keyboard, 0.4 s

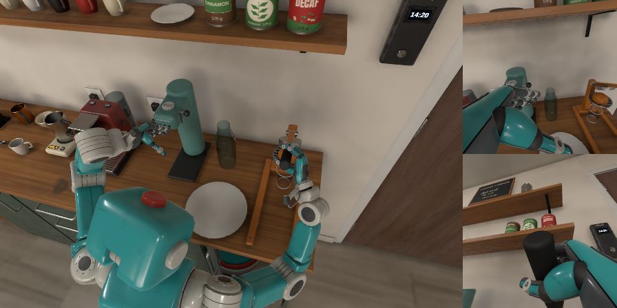R 93 523 430, -70 -1 71, 42 -82 40, 23, tips 10 14 82, 14 47 83, 3 47 83, -9 48 80, -18 49 72. L -188 471 436, 73 68 5, 5 2 -100, 63, tips 10 8 81, 14 -69 82, 3 -70 83, -8 -70 80, -19 -69 68. Camera 1749, -5 77 64, 100 6 0

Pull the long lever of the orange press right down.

R> a7 f57 s24 i12 q2 l10 x1 L> a1
